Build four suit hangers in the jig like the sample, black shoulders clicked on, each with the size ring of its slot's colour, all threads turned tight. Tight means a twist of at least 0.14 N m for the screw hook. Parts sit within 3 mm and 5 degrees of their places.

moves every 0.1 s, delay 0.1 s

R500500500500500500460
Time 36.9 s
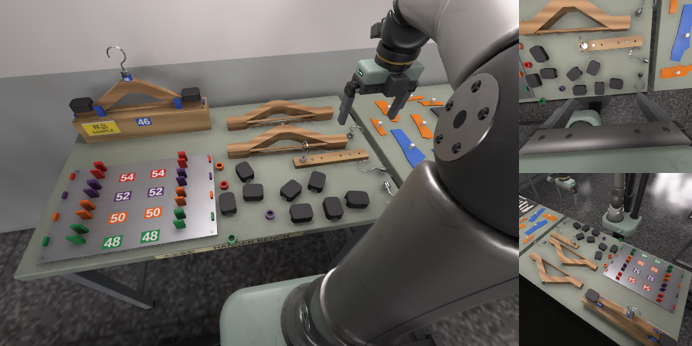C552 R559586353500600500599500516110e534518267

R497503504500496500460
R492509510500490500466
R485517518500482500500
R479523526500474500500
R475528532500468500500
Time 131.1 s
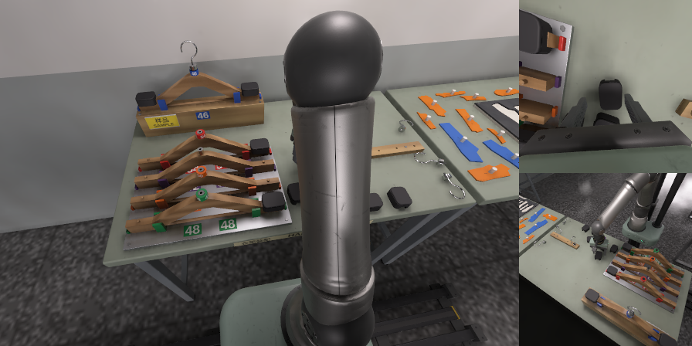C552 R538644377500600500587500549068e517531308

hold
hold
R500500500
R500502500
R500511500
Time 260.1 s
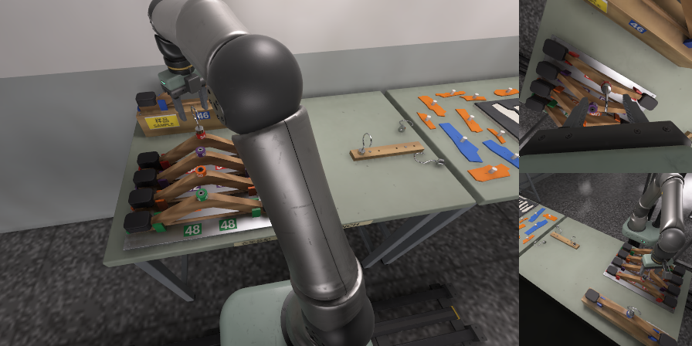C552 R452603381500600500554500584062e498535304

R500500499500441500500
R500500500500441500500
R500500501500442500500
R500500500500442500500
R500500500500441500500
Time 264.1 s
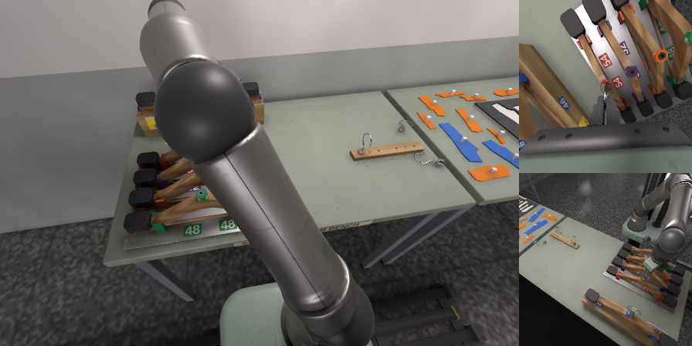C552 R452603381500600501453500412004e483538296

R500501500499555500522e485508496
R500501500499534499500
R500500500500512499500
hold
R500500500500496500536
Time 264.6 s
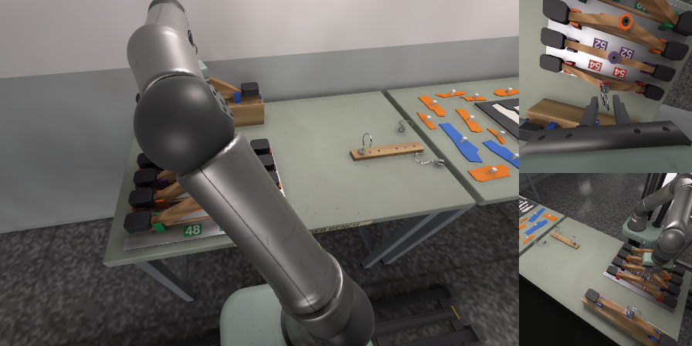C552 R452603381500600500414500448026e479541295

R500501500500475500500
R500500500500453500500
R500499500500443500500
R500500500500442500500
R500500500500442500500
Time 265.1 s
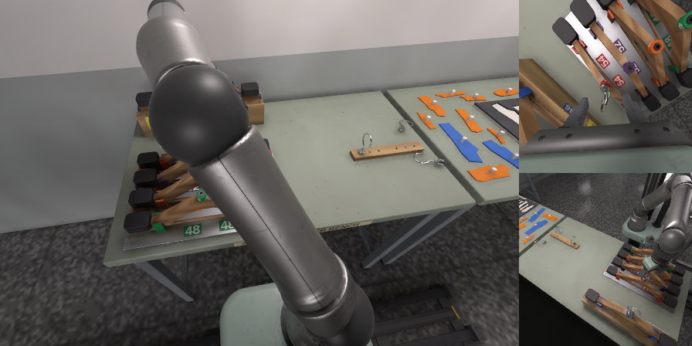C552 R453603381501600500478500402062e485538297

R500500500500442500500
R500500500500442501500
R500500500499442500500
R500500500500441500500
R500500500500441500478e508498503
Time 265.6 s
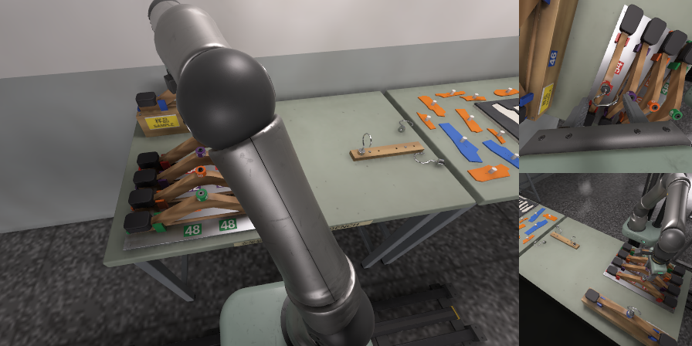C552 R452603381500600500578500437062e491536299

R501499500500442500500
R499500500500446500460
R500501500500466500460
R499501500
hold
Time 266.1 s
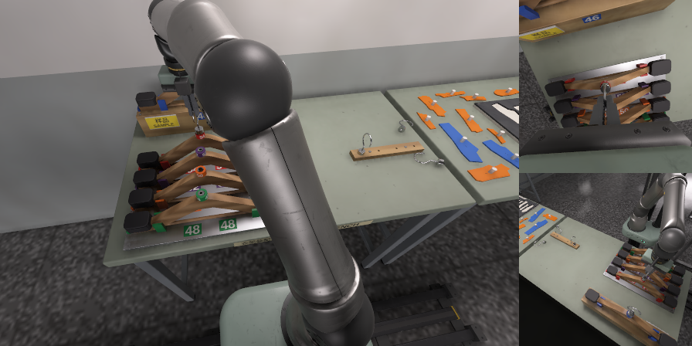C552 R452603381500600500600500506004e494535301

hold
R500501500500500500500
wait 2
R499501500500523500505
R499501500500545500500
R500501500500553500500
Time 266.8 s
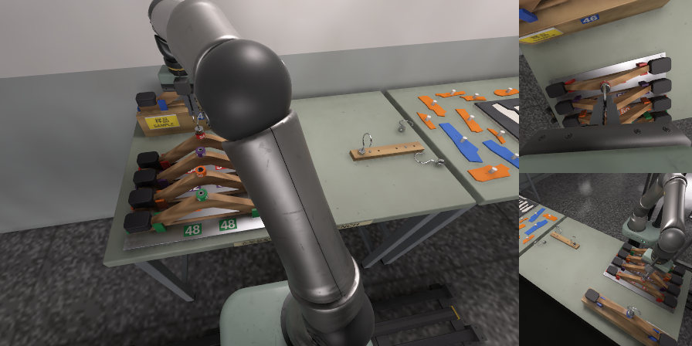C552 R452603381500600500598500483004e493535300

R500501500500554500500
R500501500500554500500
R501501500500552500500e488504495
R501501500500544500500
R501501500500535500500
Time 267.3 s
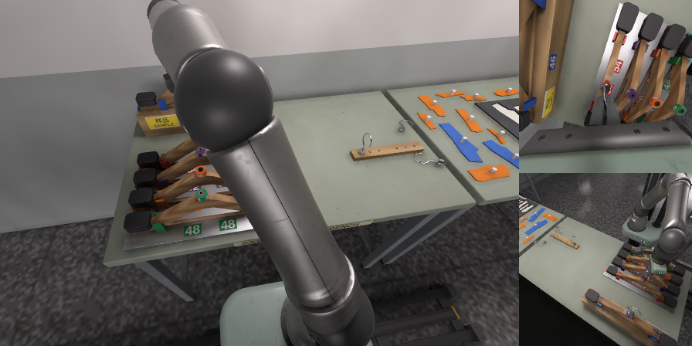C552 R452603381500600500540500408004e488537298

R501501501500531500500
R501501501500529500500
R501501500500518500500
R500501500500507500505
hold
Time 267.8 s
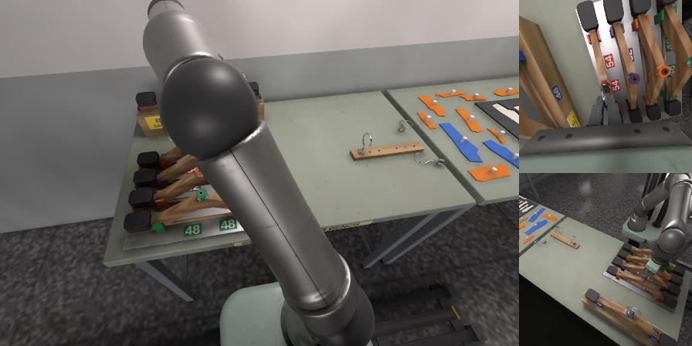C552 R452603381500600500497500400007e486538297

hold
hold
hold
R500501500500501500525
hold
hold
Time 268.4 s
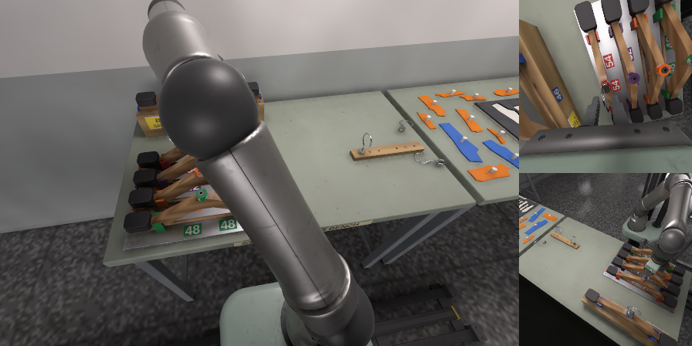C552 R452603381500600500495500400032e486538297

hold
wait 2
R501489500
R503479500500500499500
R509474500498503496500
R517474499496506492510
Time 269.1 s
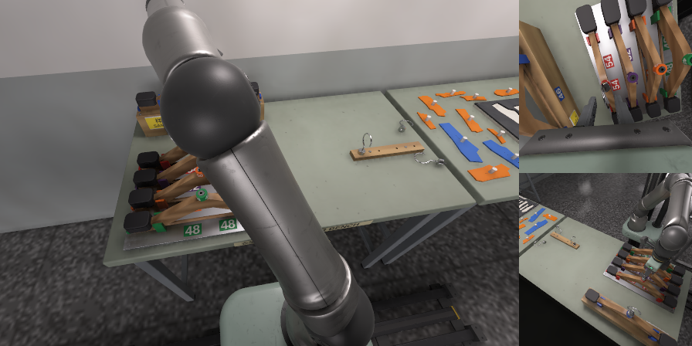C552 R453597381502600500495500400032e486538298

R531478500495508486500
R544485499494510482500
R553496498494509483500
R559503496495506486500
R562507496496504488500
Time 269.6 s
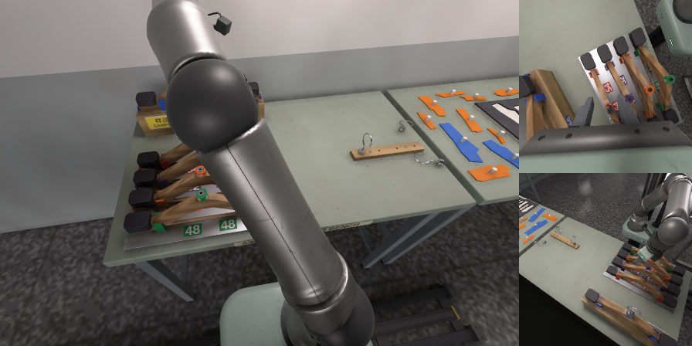C552 R475589380527596488478494403042e487539301

R562510496497503489500
R562512496498502489500e506494496
R562512496497502489500
R561512497497502490500
R561512497498502490500
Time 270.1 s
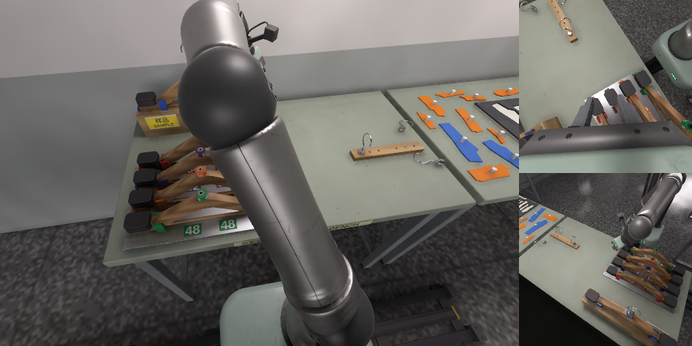C552 R509595378545587481472493404042e492536300

R561513497499502491500
R560514498499502492500
R560514499498502493500
R559515499499502493500
R559517500499502494500
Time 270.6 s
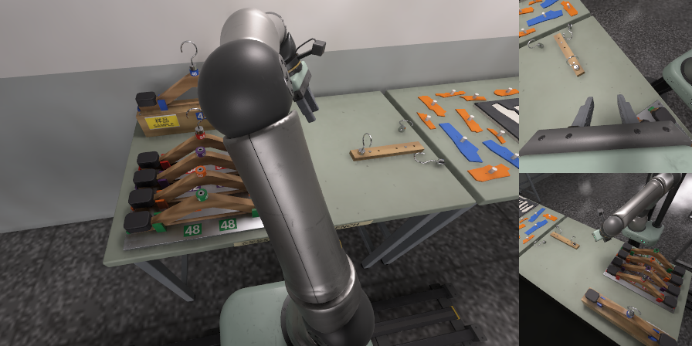C552 R543603377556579476467495406042e496536305

R558518501500502496500
R558518502500502496500
R558519501500502497500
R557521502500502498500
R557521503501502499500
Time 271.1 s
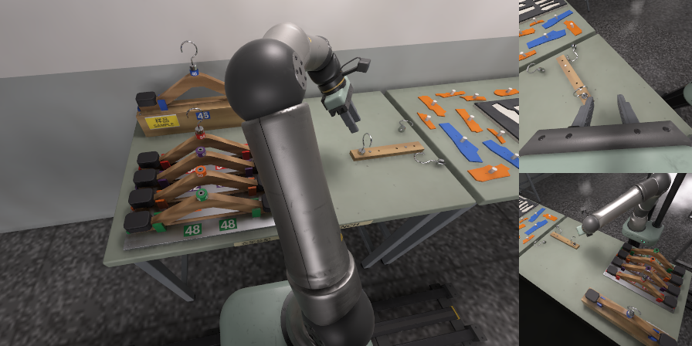C552 R575613377561574472462496407042e503542318

R556521504501502499500
R557522504501502499500
R556523504501502499500
R556522503501502500500
R556522504501502500500
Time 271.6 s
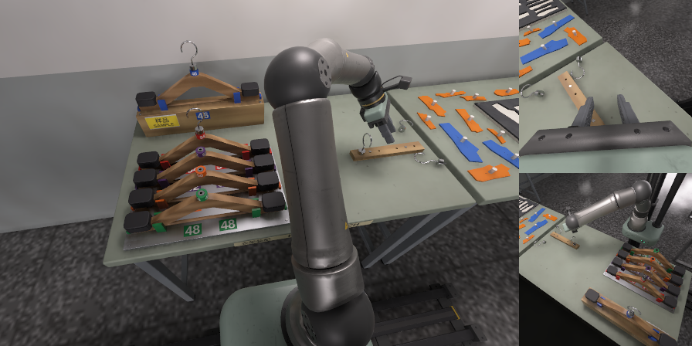C552 R606625379561574470458498409042e518552333

R557522504501502499500
R557522504501502499500
R555522503501502500500
R553521503501502500500
R548519504501501499500
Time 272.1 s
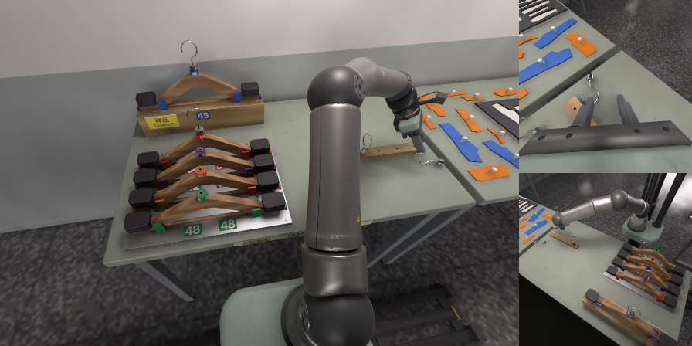C552 R637637381559574468454499411042e540566344

R536514503501501499500
R523510502
R511504501
R503501501
hold
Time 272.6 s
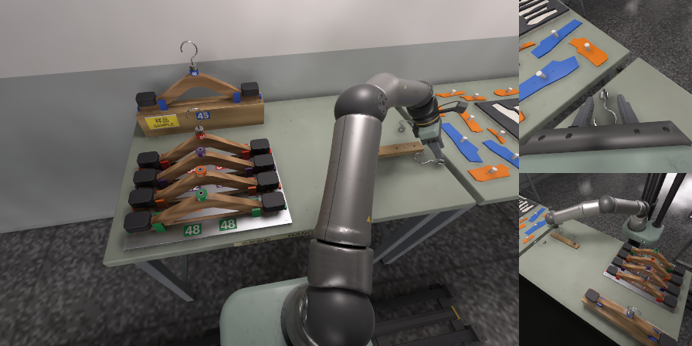C552 R652643382559574468452500412042e550573346

hold
R503505498502503503500
R506511495504506506500
R507518494504507507500
R504522496503506505500
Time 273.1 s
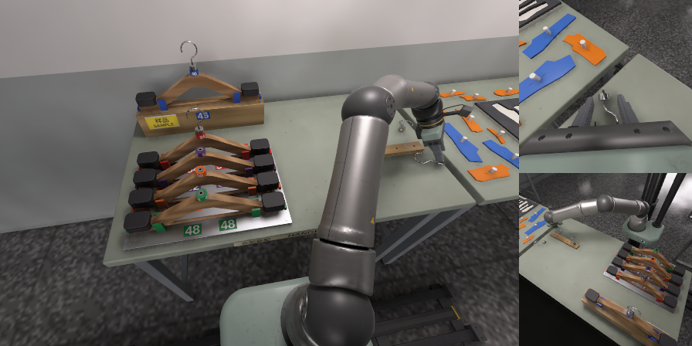C552 R654647380552579467447500415042e556575345

R502522498502504503500
R501517500
R500509500
hold
hold
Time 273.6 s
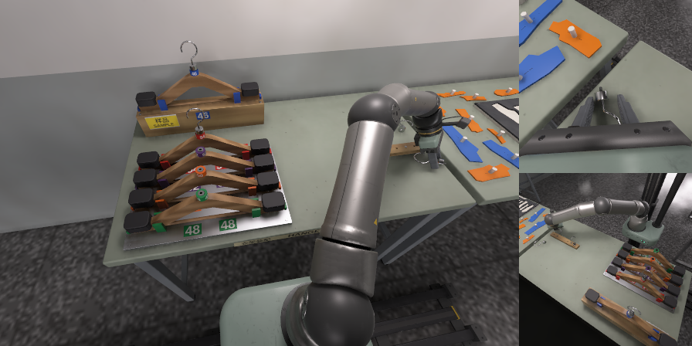C552 R654655380549581467444500417042e558578346

R501500500500500500460
R501500500500500500460
R500500500500500500462
hold
hold
hold
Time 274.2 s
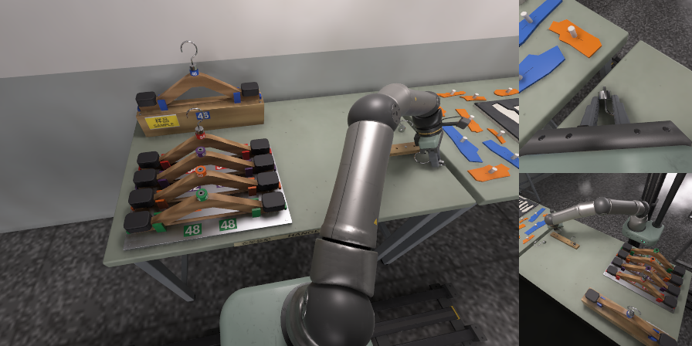C552 R654655380549581467444500417023e558579346

R499490499
R496480499500499501500
R487475498499499504500
R476475498497498507500
R463475496496497510500
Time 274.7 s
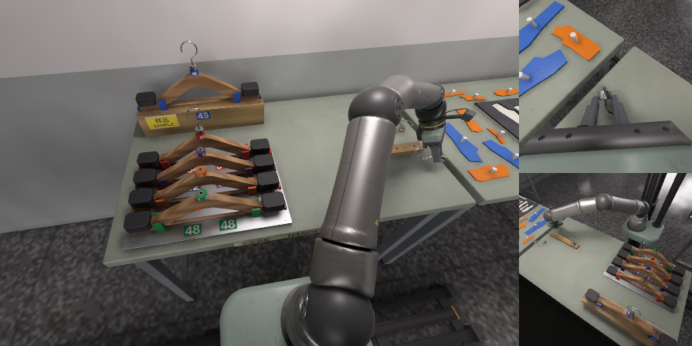C552 R649645379545583466445495416023e555571343

R452474494495496513500
R445473493494495516500
R442473493495495517500
R441475493496495517500
R441476493496494517500
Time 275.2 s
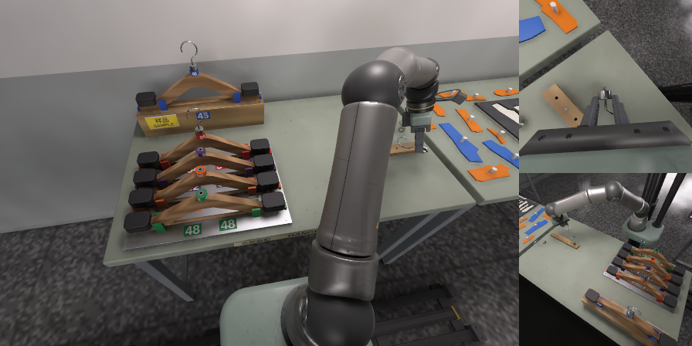C552 R620631375525589462458475413023e545554335

R439479494496494517500
R439481494496493517500
R438484494497493518500
R437487494498492518500
R437489494498492518500
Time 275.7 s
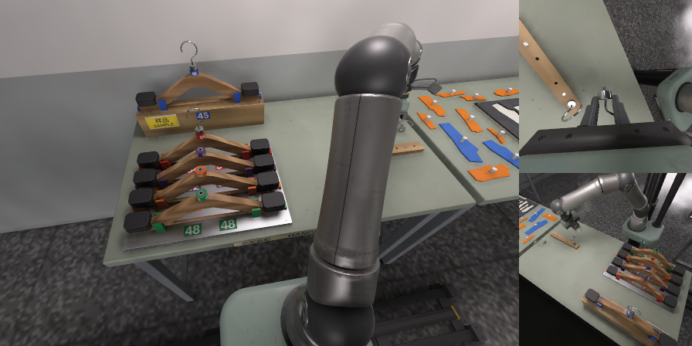C552 R586621372501591459481460410023e537542324

R435491494499492518500
R436492494500492518500
R435492494500492518500
R435493495501492518500
R435492495502493517500
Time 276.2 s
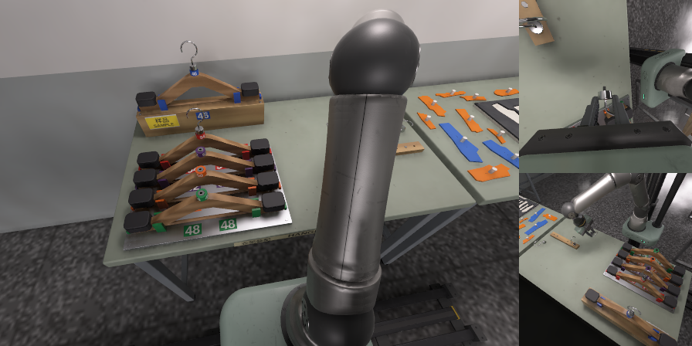C552 R551617368478588457509458410023e531535315

R435492495503494517500
R435492496503494517500
R435492496503495517500
R435492496503496517500
R435492496503496516500
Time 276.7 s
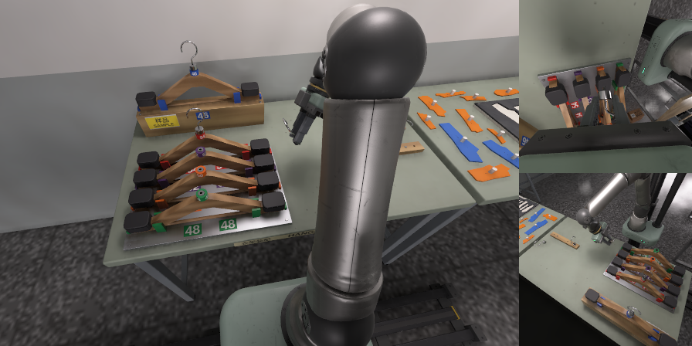C552 R516612366456580459530470410023e527530308

R435492496504497515500
R435492497504498515500
R436492497504499515500
R436492497504499514500
R437491497504499514500
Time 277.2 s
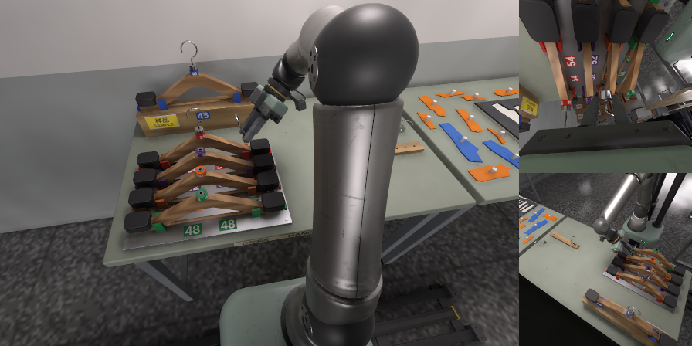C552 R481608363438569461541486410023e522529305

R440492498504500513500
R446493498504501512500
R459494498503501509500
R473496500502501506500
R486498501
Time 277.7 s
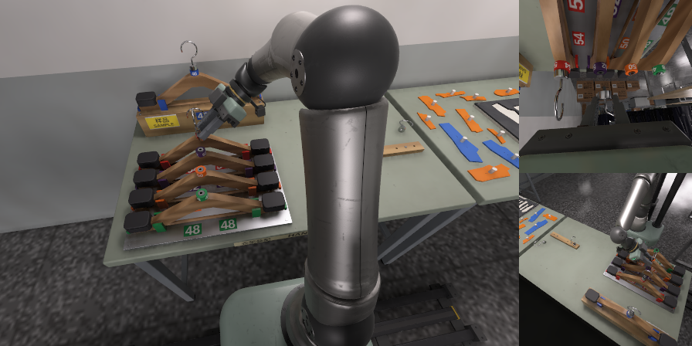C552 R456604362426558465542499409023e518529304

R496500500500500501500
hold
hold
R500507500501491504500
R500514499501484507500
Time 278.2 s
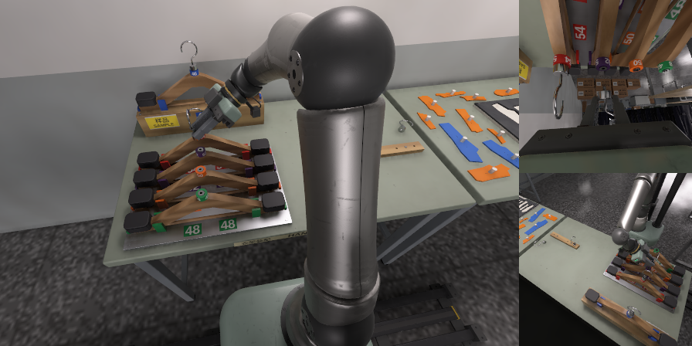C552 R455605362427556462547502412023e518531307

R500519500499488511500
R501518499499496513500
R502516501498500511500
R501512501499500508500
R501509500
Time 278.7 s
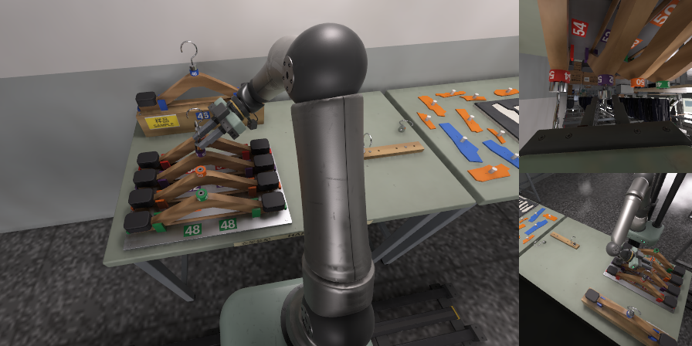C552 R455613362421540453555511417023e518538318

R500510499500500500500
R501511500
R502509500
R503508500
R503508500
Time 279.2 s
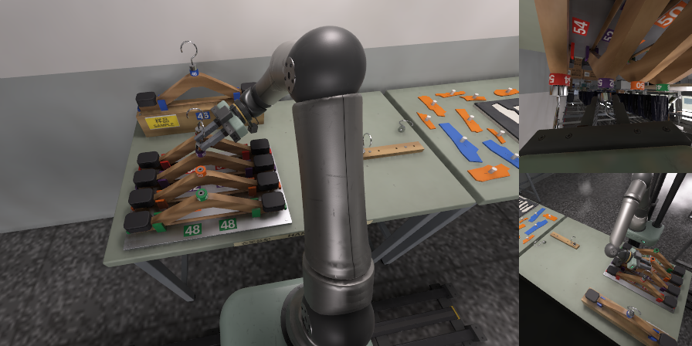C552 R456615362421539453555511417024e519539319

R502504501500500497500
R503502501500500496500
R502502501502500491500
R501503500503500485500
R499503500503500483500
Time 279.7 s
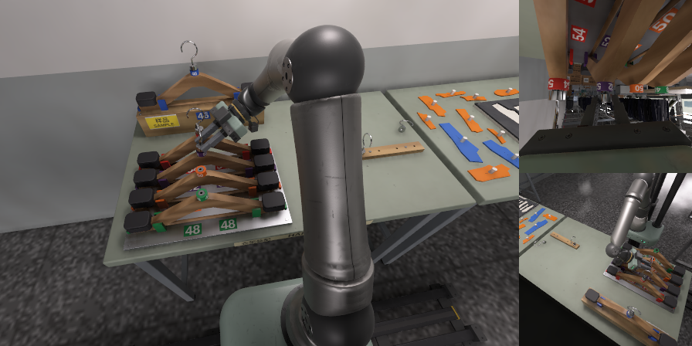C552 R456616362426549453556506418024e517537317

R499504501503501485500
R499504501502501489500
R499504500501500493500
hold
hold
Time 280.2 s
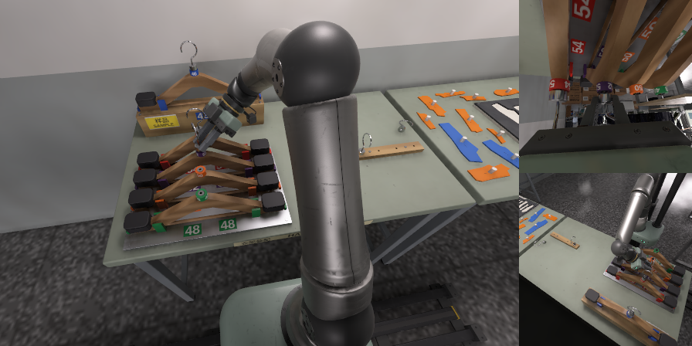C552 R455617362434561455556500417023e514535314

R499496499
R499487499
R499477499
R500474500
R501476500500500500500
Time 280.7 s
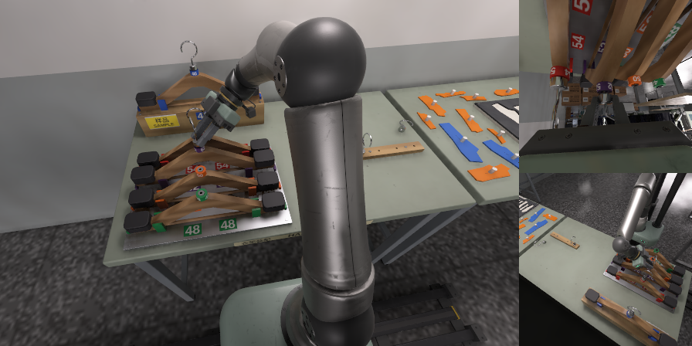C552 R455609362435562455556499417023e515533310

R501481500
R500489500
hold
hold
hold
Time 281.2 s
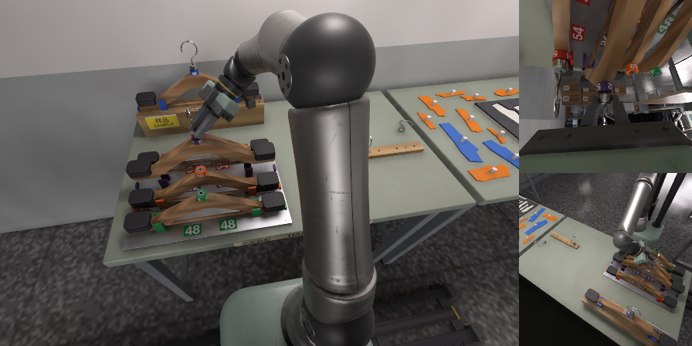C552 R455604362435562455556499417023e516532308

hold
hold
hold
hold
hold
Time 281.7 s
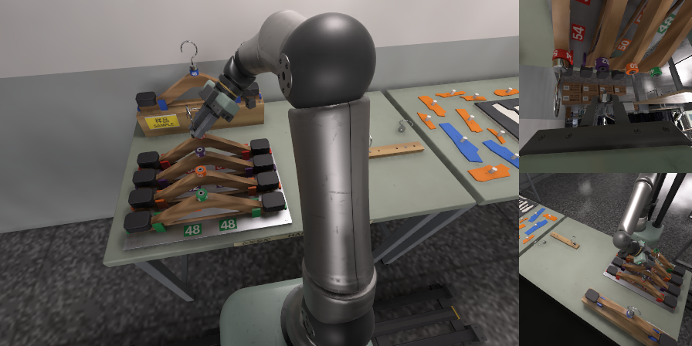C552 R455604362435562455556499417023e516532308

hold
hold
hold
R500507500499501507500
R499514500499503514500
R500518501498503517500
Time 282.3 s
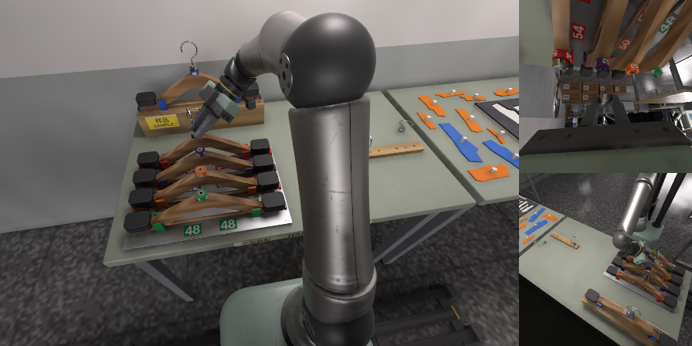C552 R455606362431557456555502417023e517533310

R501518499498501515500
R502517500498500511500e500511516
R501513500499500508500
R500509500499500504500
R501506500
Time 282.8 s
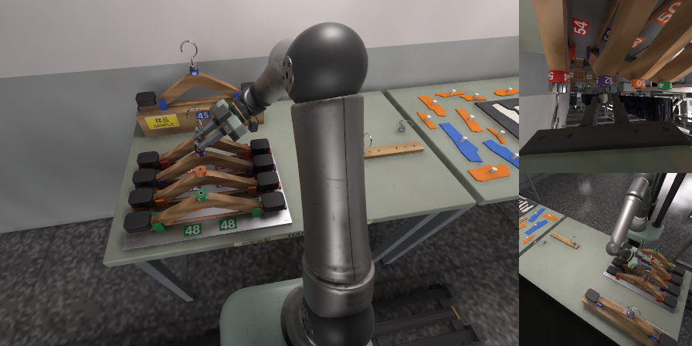C552 R455615362419539456552512416023e518538318

R502504500
R503504501
R504504501
R503503500
R502501500501499499500
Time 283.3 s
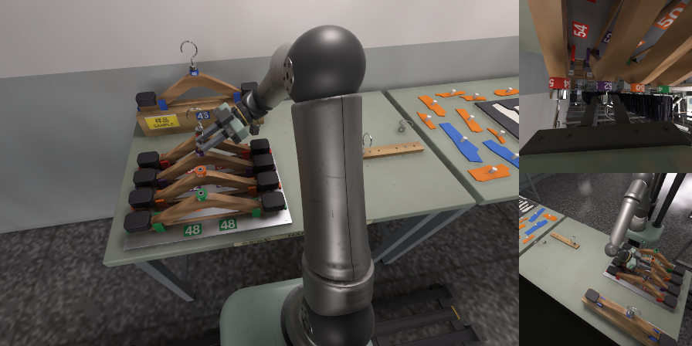C552 R456616362419538455552512415024e518538318

R502501501501500497500
R501501501501500491500
R500501500502500486500
R499502500503500484500
R498502500503500485500
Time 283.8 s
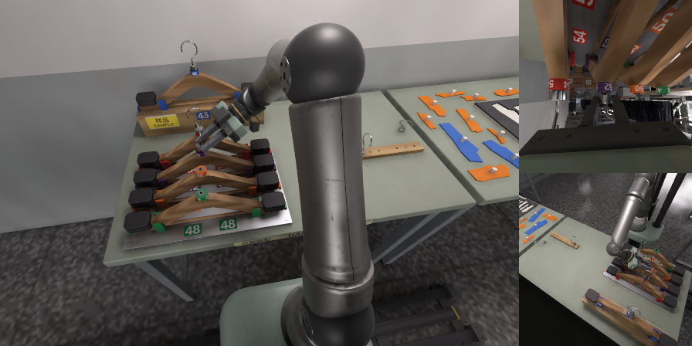C552 R456616362426551456554506416024e516535314

R498501501502500490500
R498502500501500495500
hold
hold
R499502499500500499517
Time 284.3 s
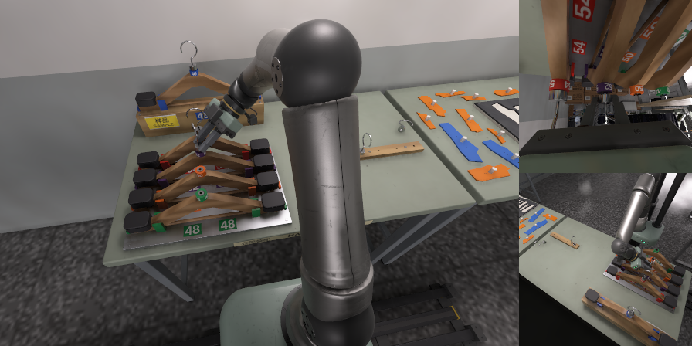C552 R455617362433561458554502416023e514535312

hold
hold
hold
hold
hold
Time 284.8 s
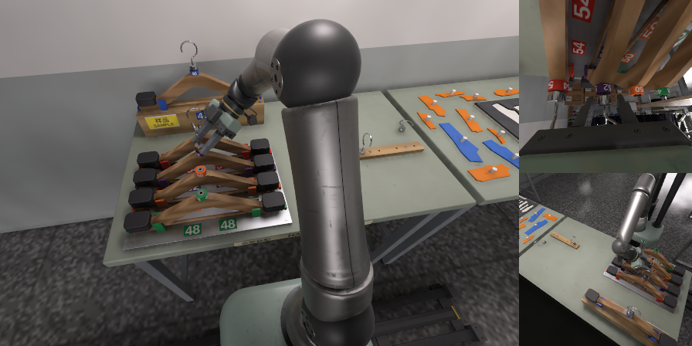C552 R455617362433561457554501416040e514534312

hold
R506492504
R514484508501500500500
R522475508505497497500
R525469504511494495505
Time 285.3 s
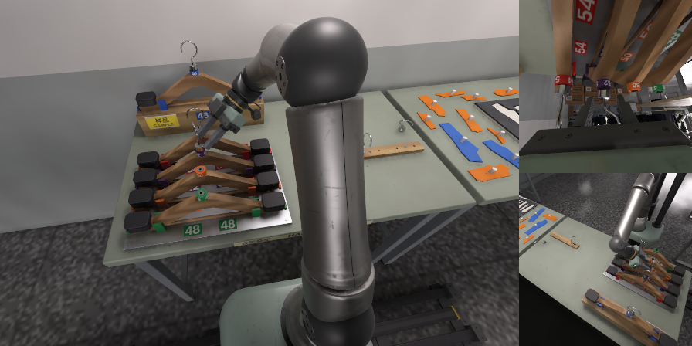C552 R461611364435564458556503417040e516533310

R525463499517491493500
R522463495520487491500
R511469494522482492500
R500477495523478494500
R490485496522475496500
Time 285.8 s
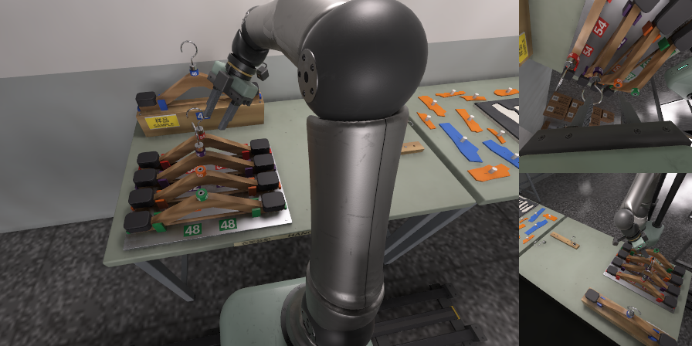C552 R469594362454584472578522441045e519525294

R482490496521473498500
R480495497519472498500
R481497497518472496500
R484500500517472493500
R487503501516471490500
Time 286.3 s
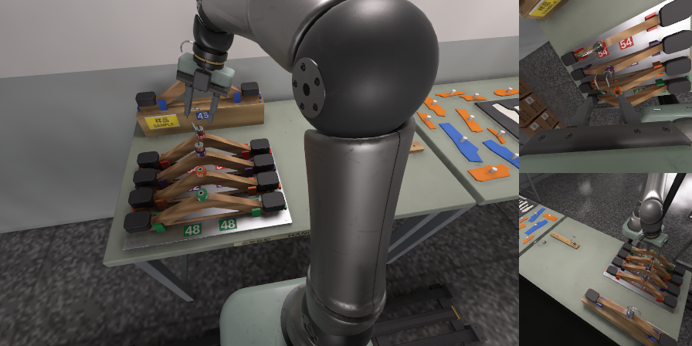C552 R459591361473595485596527498045e516524290

R491505503514472488500
R494507503513474486500
R496512503510478488500
R496517502506484491500
R499520502503492494500
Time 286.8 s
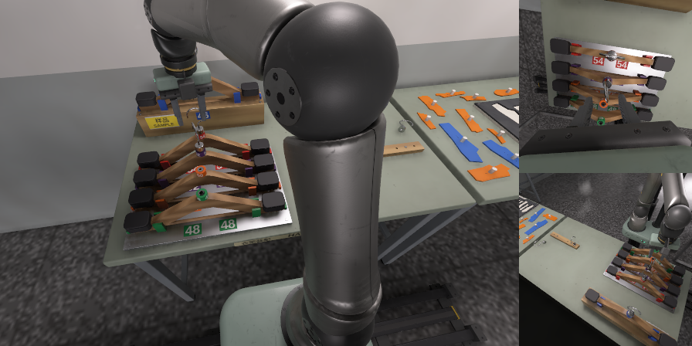C552 R456596363498600499590502544045e511525291

R500519500501497498460
R501512500500500500460
R500504500500500500465
R500500500500500500500
R500500500500499500500
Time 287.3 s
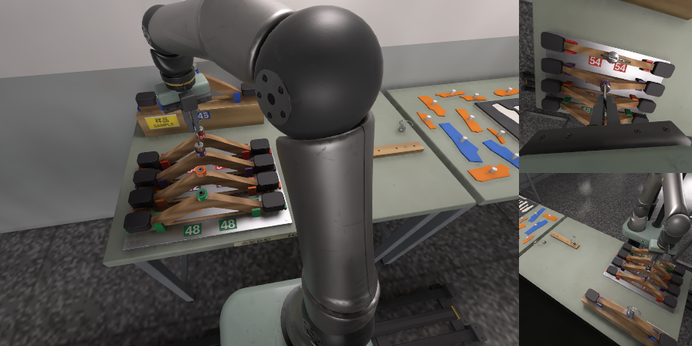C552 R456601363500600500588500547004e510526292

R500498500500492500500
R500497500500486500500
R500496500500489500500
hold
hold
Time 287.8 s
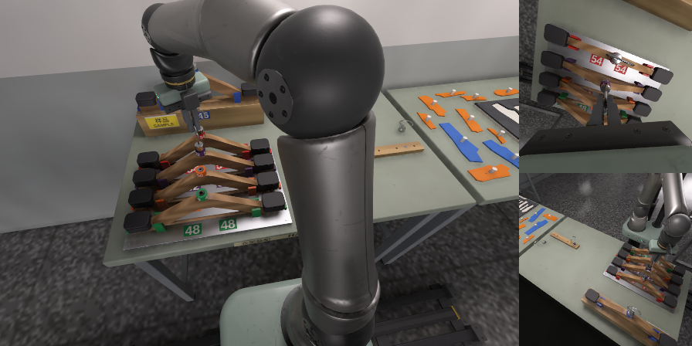C552 R456600363500600500582500558004e510526292

hold
R500501500500476500500
R500500500500452500500
R500500500500444500500
R500500500500444500500
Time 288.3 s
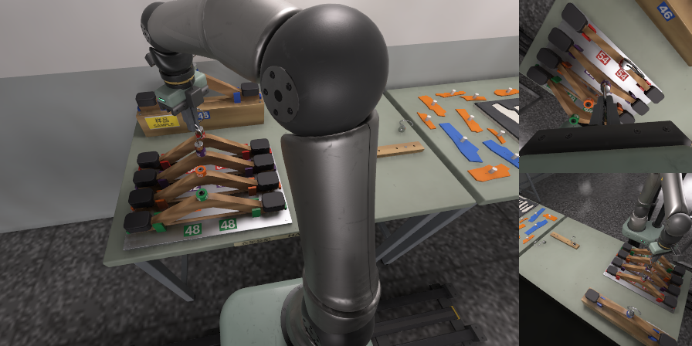C552 R456600363500600500537500593004e512526293

R500500500500444500500
R500500500500444500500
R500500500500444500500
R500500500500450500500
R500500500500483500500
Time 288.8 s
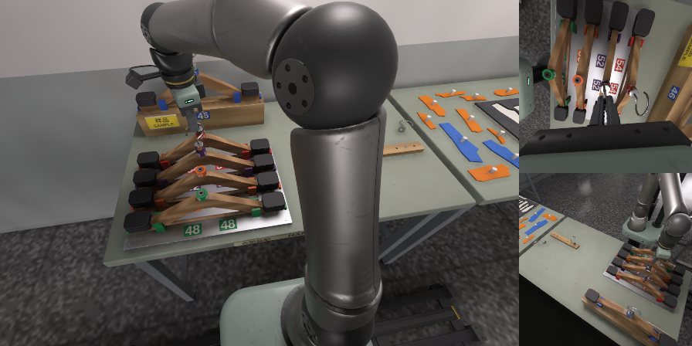C552 R456601363500600500440500580004e514526295

R500499500500518500500
R500499500500534500500
R500500500500534500500
R500503500500521500500
R500505500
